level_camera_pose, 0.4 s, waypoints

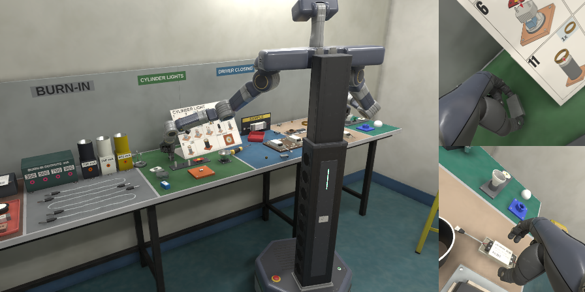R 783 615 2049, 0 100 0, 85 0 53, 57, tips 15 11 124, 24 82 125, 7 83 125, -10 40 66, -21 39 60. L -300 714 1708, 0 100 0, 40 0 -91, 24, tips 15 -20 124, 16 -73 125, 6 -44 69, -10 -40 61, -21 -40 55. Base. Camera 733, -1 36 93, 100 3 0
R696654762500600500585500553057t500500500i500500500m500500500r500500500l500500500 L425678677500600500540500409024t500500500i500500500m500500500r500500500l500500500 B500500500

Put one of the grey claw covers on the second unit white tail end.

R704663763500600500585500553057l500501499 L425662677500600500540500409009t501484497i502516497m500500497r500499497l500499498
